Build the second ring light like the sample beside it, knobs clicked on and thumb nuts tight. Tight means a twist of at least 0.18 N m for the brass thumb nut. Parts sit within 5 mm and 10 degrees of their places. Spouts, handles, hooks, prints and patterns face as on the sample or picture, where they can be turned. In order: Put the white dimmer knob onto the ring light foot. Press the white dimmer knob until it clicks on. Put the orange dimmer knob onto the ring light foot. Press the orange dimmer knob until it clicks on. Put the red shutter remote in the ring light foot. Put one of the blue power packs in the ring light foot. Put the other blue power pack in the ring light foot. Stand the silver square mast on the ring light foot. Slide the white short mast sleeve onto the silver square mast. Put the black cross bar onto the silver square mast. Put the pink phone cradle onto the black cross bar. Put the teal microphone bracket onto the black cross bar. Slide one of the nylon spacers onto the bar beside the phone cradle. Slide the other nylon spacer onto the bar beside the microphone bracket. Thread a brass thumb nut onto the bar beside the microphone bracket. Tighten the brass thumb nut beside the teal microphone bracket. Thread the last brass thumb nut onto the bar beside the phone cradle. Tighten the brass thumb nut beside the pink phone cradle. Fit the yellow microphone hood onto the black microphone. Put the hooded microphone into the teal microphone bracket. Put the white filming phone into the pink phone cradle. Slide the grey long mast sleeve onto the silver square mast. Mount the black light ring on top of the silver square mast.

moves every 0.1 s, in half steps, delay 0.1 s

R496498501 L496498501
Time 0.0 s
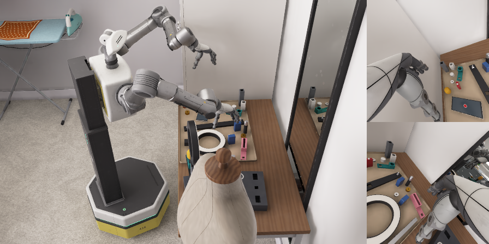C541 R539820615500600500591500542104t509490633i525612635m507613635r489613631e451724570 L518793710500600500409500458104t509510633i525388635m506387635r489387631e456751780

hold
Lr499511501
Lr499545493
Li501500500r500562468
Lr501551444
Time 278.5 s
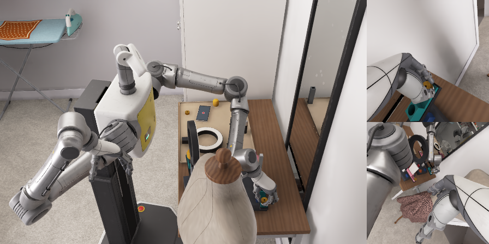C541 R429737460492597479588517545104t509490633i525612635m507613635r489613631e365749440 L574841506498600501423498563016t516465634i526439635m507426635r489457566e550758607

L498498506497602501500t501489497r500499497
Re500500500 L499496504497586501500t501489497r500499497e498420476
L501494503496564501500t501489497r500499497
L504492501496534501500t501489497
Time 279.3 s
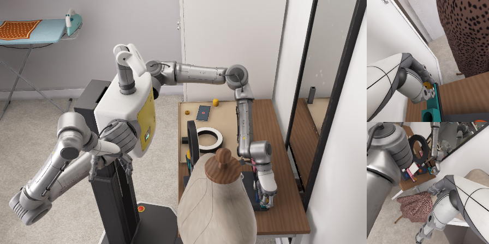C541 R429737460492597479588517545104t509490633i525612635m507613635r489613631e365749440 L574841507498600501464499593017t516467634i526440635m507426635r489455562e550748607

L500496500500410500500t500500499i500498500m500499500
L500496500501398498500t500501500i500498500m500499500
L500498500503394499500t500503500i500497500m500498500e486542449
L502500501503396499500t499507500i500491500m500494499r500501502
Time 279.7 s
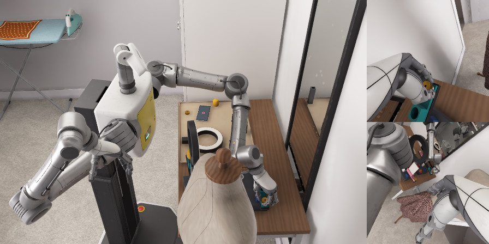C541 R428737460492597479588517545104t509490633i525612635m507613635r489613631e365749440 L574840506497600499413498549022t516468634i526436635m507423635r489455562e549760605

L501500503503396499500t499507500i500485500m499493500r500501505e475524415
L501498504504394499500i500485500r500501506
L499498504504396499500i499491500m500499500r500500506e459524401
L497500501504396499500i499500500m500502500
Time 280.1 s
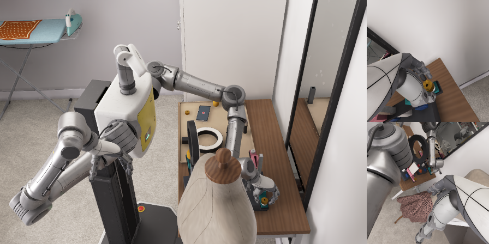C541 R429737460492597479588517545104t509490633i525612635m507613635r489613631e365749439 L575840507498600499403497476039t515474634i526420635m507416635r489457569e543766588

L497500501504398499500t500498500i500500501m500501500r500500502
L496500501504414501500t501495500i500504500m500504500r500500501e442516405
L495498502504434501500t501496500i500505500m500505500
L497496503503464499500t501497500i500505500
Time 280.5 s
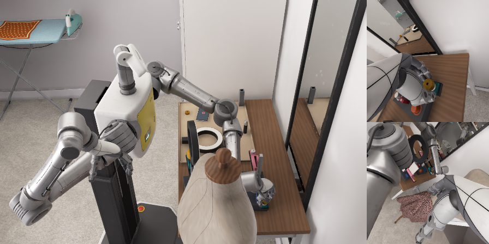C541 R429737460492597479588517545104t509490633i525612635m507613635r489613631e365749440 L575840506498600499436498423032t515470634i525424635m507421635r489456571e533769570

L497498503501492498500t500497500i500505500m500504500
L497498503500520500500i500505500m500504500e510490514
L497498503500542500500t500497500i500505500m500504500
L497498503498568499500t500500501i500505500m500505500
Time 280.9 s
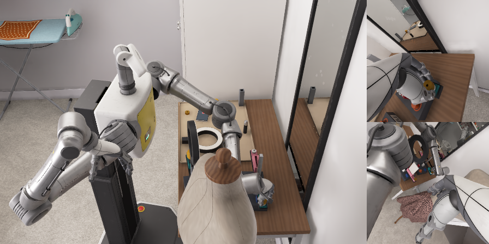C541 R429737460492597479588517545104t509490633i525612635m507613635r489613631e365749440 L575840506498600500429499430024t515468634i525430636m507425635r489456571e535768573

L497498503498590499500t500501500i500501500m501500500e550474581
L497498503497602501500t500495498i500502499m500501499
L497496503497604501500t501489497i500503499m500502499r500500497e543470589
L497498503497604501500t501487496i499505498m500505498
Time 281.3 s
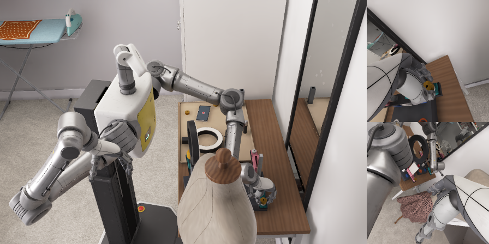C541 R429737460492597479588517545104t509490633i525612635m507613635r489613631e365749440 L574840506498600500400498492022t516467634i526432635m507426635r489456570e544763590

L498498506496604501500t501489497r500500497e531474587
L498498506496606501500t501490497i499505498m500506498r500500497
L498498506496604501500t500491498i499505499r500500497e518474564
L499498504497604501500t500491497r500500497
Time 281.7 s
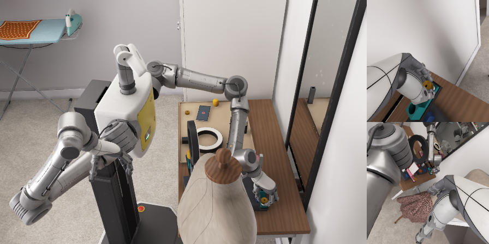C541 R429737460492597479588517545104t509490633i525612635m507613635r489613631e365749440 L574841507499600501422498562020t516466634i525433635m507426635r489456566e550757606

L497498503497602503500t500490497r500499497e505440510
L499496502495586502500t500490498i500504499r500499497
L501494503496566501500t500490498r500499497
L504492501496540499500t500490498e481420434
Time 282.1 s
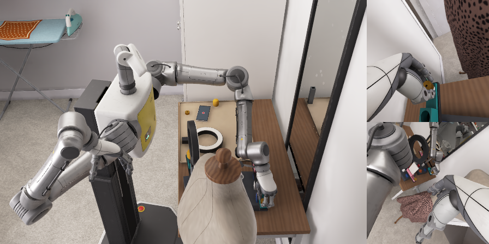C541 R429737460492597479588517545104t509490633i525612635m507613635r489613631e365750440 L573841507498600501473499596020t516466634i526433635m507426635r489455562e549743603

Lt500490497r500499498e486454457
Lt500489497e494486481
Lt501488497r499499499
Lt500490497i499502499m500504499
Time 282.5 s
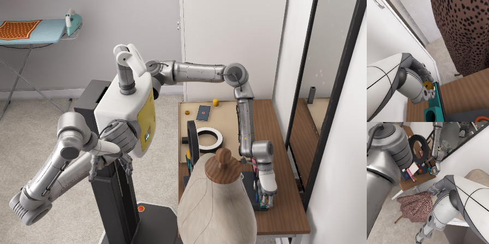C541 R429737460492597479588517545104t509490633i525612635m507613635r489613631e365749440 L574841507498600500480500598020t516467634i526434635m507427635r489454560e548737599

L501496498500498500500t500496499i500501500m500502500r500500501
L501496498501494503500t500501500i501500500m500500499r501501500
L498498499501480503500i500499500m500499500
L498498499502460501500t500500499
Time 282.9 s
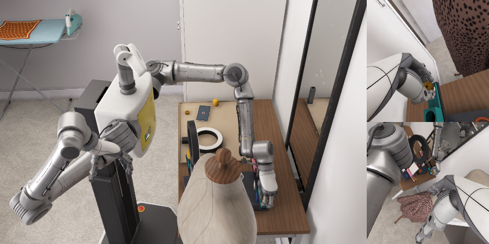C541 R428737460492597479588517545104t509490633i525612635m507613635r489613631e365749440 L574841507497600501474498597024t515470634i526434635m507427635r489455560e548739600

L501498503501434498500t500499499i500498500m500498500
L504496501501412498500t500501500i500497500m500497500e504584525
L501498498501398498500t499505500i500494500m500495500r500500503
L497498497503394499500i500493500r500501506e487540453
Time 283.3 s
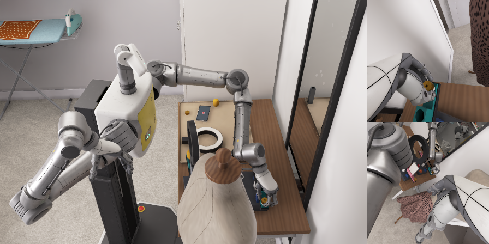C541 R429737461492597479588517545104t509490633i525612635m507613635r489613631e365749440 L574840507497600501425497566029t515471634i526429635m507423635r490455561e550755607

L497498497503394499500m500499500r500502508
L501498498503396497500m500501500r500501506e474520417
L499500502505396498500m500502500r500500505
L499498502504396499500m500502500e459524399
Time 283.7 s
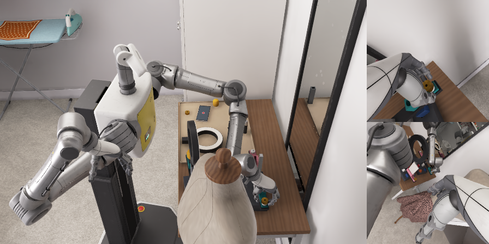C541 R429737460492597479588517545104t509490633i525612635m507613635r489613631e365749440 L575840506497600499400497496035t514474634i526424635m507422635r490456569e545761592

L497500501504396499500
L497500501506398500500
L495500502506412500500t501497500i500503500m500503500e440514400
L495500502504432499500m500504500e445498415
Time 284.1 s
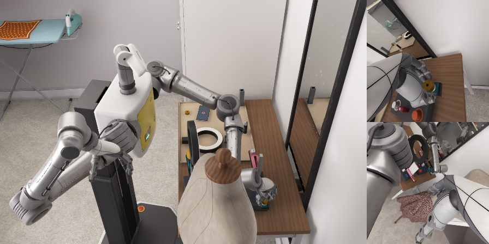C541 R429737460492597479588517545104t509490633i525612635m507613635r489613631e365749440 L575841506497600500427498432033t515474634i526425635m507424635r490456571e535766573

L495496502503462499500t501497500i500503500m500499500
L495496502502490501500t500497500i500503500
L497498503500516500500i500503500
L497498503498538499500t500497500i500503500
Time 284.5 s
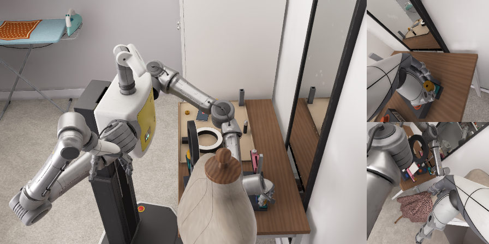C541 R429737460492597479588517545104t509490633i525612635m507613635r489613631e365749440 L575840506497600500436499423027t515470634i526429635m507423635r490456571e532765568

L497498503497566501500t500497500i500503500
L497498503497588501500t500502500i500503500
L499498504497600501500i500503500
L497498503496604501500i500503500
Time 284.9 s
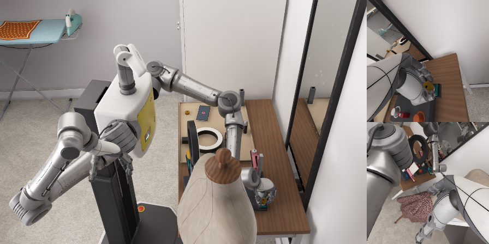C541 R429737460492597479588517545104t509490633i525612635m507613635r489613631e365749440 L575841506497600501404498471027t515471634i526433635m507423635r490456571e542761583

L496498505496606501500i500503500e538476590
L496498505496606501500t500501500i500503500
L497498503495604502500t500499500i500499500e524478576
L499498504495604502500t500494499i499501499m500502499r500500499
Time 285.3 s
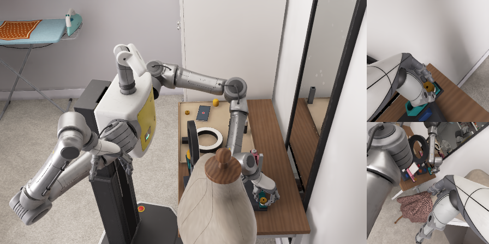C541 R429737460492597479588517545104t509490633i525612635m507613635r489613631e365749440 L574841506498600501411497545027t515472634i526435635m507423635r490456571e549756601

L498498506495604502500t501490498i499503499m500504499r500500497e512464544
L498498506495604502500t501489498i499505499m500505499
L501496504495588502500t500493498r500500497
L497498501495568502500t500493498i499505499m500505499r500500497e473396414
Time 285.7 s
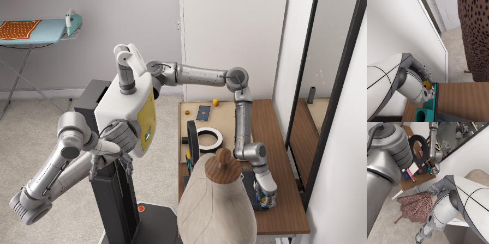C541 R429737460492597479588517545104t509490633i525612635m507613635r489613631e365749440 L573841507497600501462498592018t516466633i525437635m507426634r490456568e550745605

L503494499496540501500t500493498r500500497
L509488499499510497500t500493498r500500497e487468470
L499492502500486500500t500496499i500501500m500501500r500500499
L501496504500466500500t500498499i500498500m500498500r500500502
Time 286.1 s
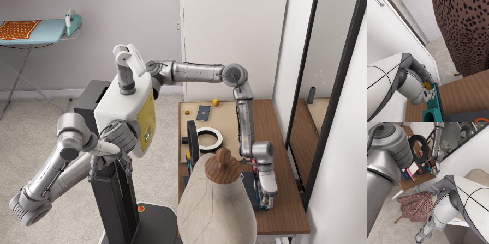C541 R428737460492597479588517545104t509490633i525612635m507613635r489613631e365749440 L573841507497600501475498597018t516468633i525439634m507428634r490456564e548738599

L503498503501440498500t500499500i500497500m500498500
L504498501503414499500t500501500m500498500e506586525
L501496498503400499500i500498500
L501496498501396498500t500502500i500498500m500499500e490544456
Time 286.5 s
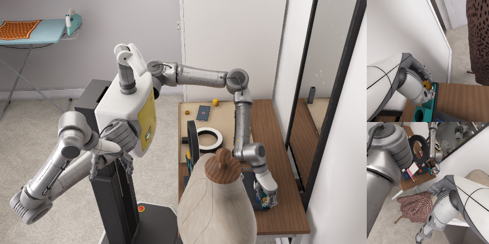C541 R429737460492597479588517545104t509490633i525612635m507613635r489613631e365750440 L574841507496600501427497569022t516467633i525435635m507423635r490456567e550755606

L500498500503396497500t500503500i500496500m500498499
L501500503503394497500i500496500e476522419
L499500504504396499500
L499498504504396499500i500499500
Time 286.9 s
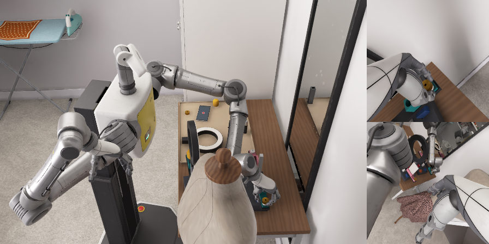C541 R429737460492597479588517545104t509490633i525612635m507613635r489613631e365749440 L575840506497600499400497500028t515470633i525431635m507421634r490456567e546760592

L499500504506396500500m500501500e451528398
L497500503506396500500t499503501i500497501m500498501r500500503
L496500501504408499500t500500501i500501500m500501501r500501505e440516400
L495500502504426499500t500498501i500503500m500503501e443504410
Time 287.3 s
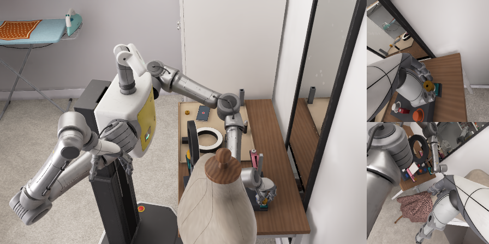C541 R429737460492597479588517545104t509490633i525612635m507613635r489613631e365749440 L575841506497600499425497433031t515472634i525429635m507420635r490457570e536766574

L497496501503456499500i500504500
Lt501496500i500503500m500504500
L496498505500512500500t501496500i500504500m500505500
L498498506500536500500i500504500m500505500
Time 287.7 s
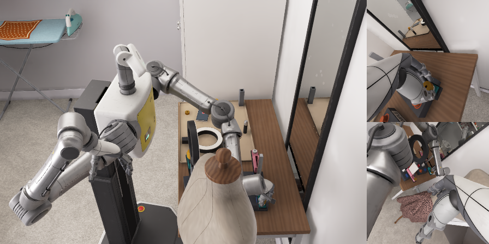C541 R429737460492597479588517545104t509490633i525612635m507613635r489613631e365749440 L575841506497600500437498422022t515468634i526434635m507426635r490457571e532765568

L499498504500562500500t500501500i500499500m500502500
L497498501497584501500t500495498i500500499r500499499
L497498503496598501500t501489497i499503499m500502499r500500497
L496498505496604501500t501487497i499505499m499504498r500500497
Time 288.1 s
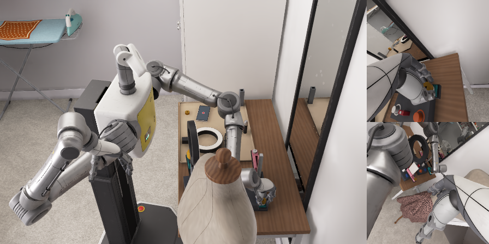C541 R429737460492597479588517545104t509490633i525612635m507613635r489613631e365749440 L575840506498600501406498467020t516467634i525435635m507427635r490456570e541761582

L498500506497606501500t501490498m499506498r500500497e538472590
L497500508497606501500t500491498r500500497
L497498508495606502500t500491498r500500497
L497500508495606502500t500491498r500500497e520482575
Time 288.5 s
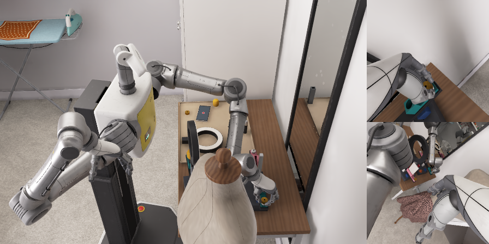C541 R429737460492597479588517545104t509490633i525612635m507613635r489613631e365749440 L574841506498600501409497541018t516465634i525436635m506427635r490457566e548756600

L499500508495606502500t500491498m500507498r500500497e514470550
L498498506495604502500t500492498r500499497e506446519
L499496504496592501500t499492497
L495498502496572501500t499492497r499499498e479400429
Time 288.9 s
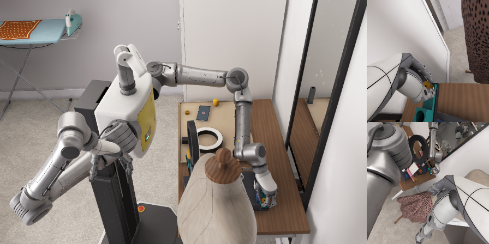C541 R429737460492597479588517545104t509490633i525612635m507613635r489613631e365749440 L574841507497600501459498591018t516465634i525436635m506427635r490456562e550746605

L499496502496548501500t499492498r499499498
L508488503t499490498i500504499m500508498r500499499
Lt499490498r500498499
Lt500488497i500502499m500506498
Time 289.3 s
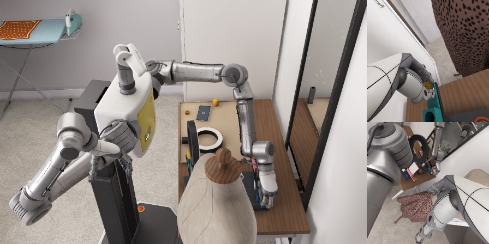C541 R428737460492597479588517545104t509490633i525612635m507613635r489613631e365749440 L574841507497600500479499598017t516467634i525438634m506428635r489454561e545733593

Lt500488496
L499498502t500493499i500501500m500503499
L502500501501496498500t499500500i500501500m500501500r500501500
L500502500503488499500t500501500i499500500m500500499e518544540
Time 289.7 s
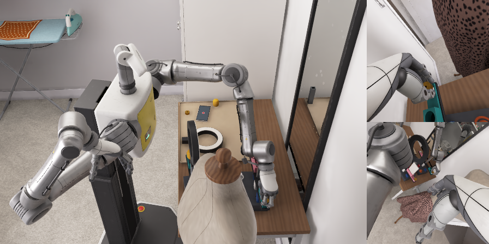C541 R429737460492597479588517545104t509490633i525612635m507613635r489613631e365749440 L575841507497600501478499598018t516467635i526438635m506428636r489453560e546733594

L499502502502470501500t500501500i500499500m500499500
L502500507502446501500i500498500
L504496506501420498500t500501500i500498500m500498500e513590543
L504496501501402496500t499504500i500495500m500496500
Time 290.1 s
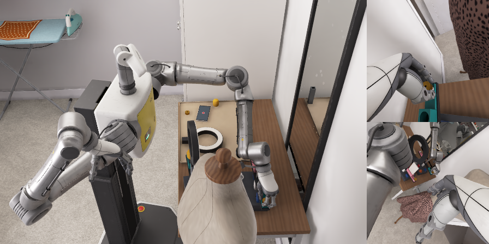C541 R429737461492597479588517545104t509490633i525612635m507613635r489613631e365749440 L575841507497600502445497583022t515469635i526436635m507425636r489454560e550750607

L500498500501396496500t499506499i500488500m500494499r500501505e491548465
L496500499501394496500i500486500m500495499r500501506
L498498499501394496500i500487501r500501506e477526420
L498500499503396499500t500501500i500498500m500501500r500501506
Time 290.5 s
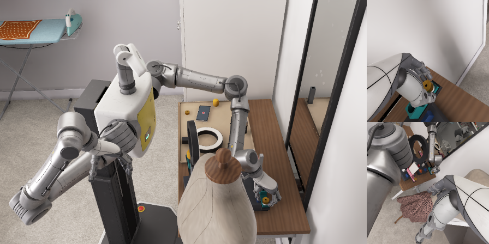C541 R429737460492597479588517545104t509490633i525612635m507613635r489613631e365749440 L575841507497600500403497522038t514475634i526421635m507419635r489455566e547758597

L500498500504396499500i500503500m500503500r500501505e462524404
L497498501505396498500i500504500m500504500
L497496501505396498500m500503500e444522393
L497498501505404498500t500498500
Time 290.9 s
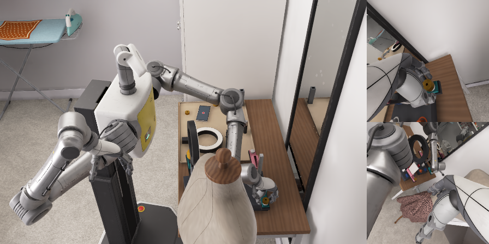C541 R429737460492597479588517545104t509490633i525612635m507613635r489613631e365749440 L576841507497600500414497450035t514475634i526424635m506423635r489456571e539764579

L497496501503422497500t501496500i500504500m500504500
L497498503503448499500
L497498503t500497500i500504500m500499500
L497498503501506498500t500497500i500504500e499492497
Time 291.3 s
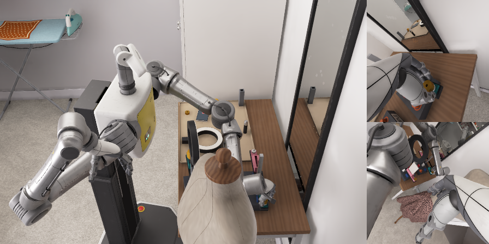C541 R429737460492597479588517545104t509490633i525612635m507613635r489613631e365749440 L576841507497600500440499420028t515471634i526428635m506425635r489456571e531767567

L497498503501530498500t500497500i500504500
L499496502498554499500t500497500i500504500
L499498504497580501500t500497500i500504500
L499498504497598501500t500502500i500505500e552466586
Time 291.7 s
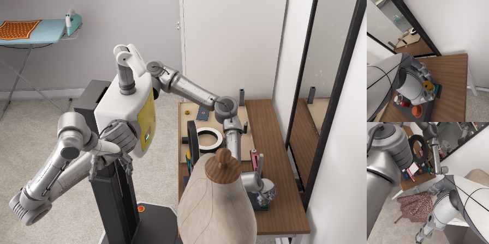C541 R429737460492597479588517545104t509490633i525612635m507613635r489613631e365749440 L576841506498600501415499447025t515469634i526433635m507423635r489456571e538763577

L496498505497604501500i500505500
L496498505497606501500i500505500e540466591
L496498505495604502500
L496498505495604502500t501494499i499501499m500502500e528480584
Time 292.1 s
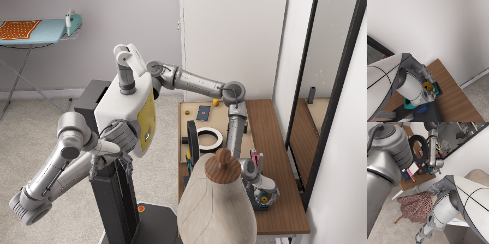C541 R429737460492597479588517545104t509490633i525612635m507613635r489613631e365749440 L575841506498600502402498519025t515472634i526437636m507423635r489456571e547756595

L498500506495606502500t501489498i499502499m500504499r500500497
L500498506497604503500t501487497i499505498m500505499e514470551
L498498506497604503500t500491498r500500497
L499496504495594502500t500492498i499507498m500505499r500500497e498438489
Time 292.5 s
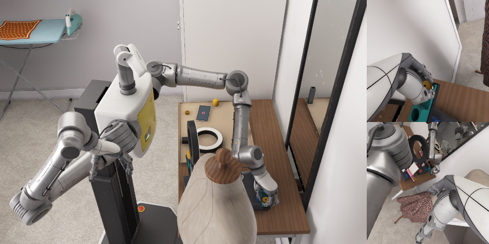C541 R429737460492597479588517545104t509490633i525612635m507613635r489613631e365749440 L575842507497600503442496581018t516465633i526437635m507425635r489456568e550750606

L499496502495570502500t500492498r500500497
L496496499496550501500t500491498i499506498r500499497e468402406
L500494500496528499500t500490498m500504499r500499497
L504490501498508499500t500491498i499504499e490478475
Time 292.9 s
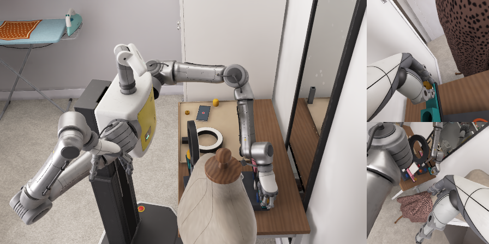C541 R429737460492597479588517545104t509490633i525612635m507613635r489613631e365749440 L575841507498600501478499598016t516467634i525441634m506428634r489455564e546734594

L499498504500484500500t500495499i500501500m500501500r500501500e519548547
L499498504502464501500t500499499i500498500m500499500r500501502e528588578
L505496504503438499500t500500499i500498500m500499500
L502496501501412498500t500501500i500497501m500499500e506588532
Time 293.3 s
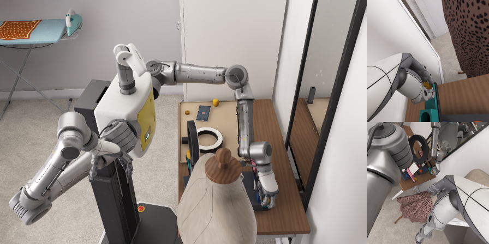C541 R429737461492597479588517545104t509490633i525612635m507613635r489613631e365749440 L575841507497600502455497589018t516466633i525439634m507425635r489456565e550748606

L501496498501398496500t500502500i500498500m500500499
L500498500501396498500t500503500i500498500m500499499e489540458
L499498502503396499500t499506500i500493500m500496500r500500501
L499500502503394497500i500487500m500495500r500500503
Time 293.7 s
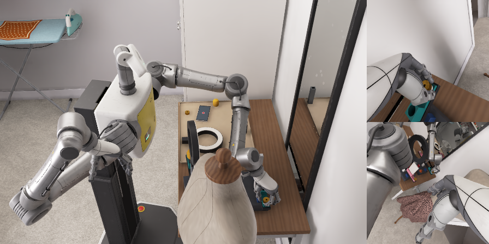C541 R428737460492597479588517545104t509490633i525612635m507613635r489613631e365749440 L575841506497600500407497536026t515470633i526435635m507421635r489456565e548758600

L499500502503394497500t499504500i500485499m500496500r500500504e467526408
L499498504505396498500i499488499r500500504
L499498502504396499500i499494500m500501500r500500503
L497498501504396499500t500501501i500497501m500500501r500500502e441530392
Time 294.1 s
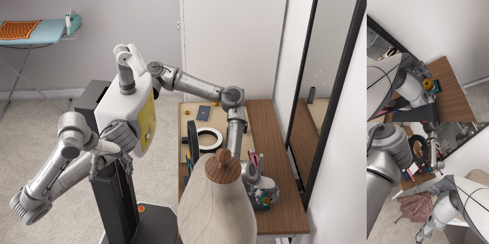C541 R429737460492597479588517545104t509490633i525612635m507613635r489613631e365749440 L576841507497600500408497462039t515474633i525419634m507417635r489456570e541764583

L497500501504408499500t500497501i500502501m500503500
L496498501504428499500i500504500m500505500e440508411
L495500502503458499500t501496500i500504500m500505500
L497496503501488498500t501495500i500504500m500505500
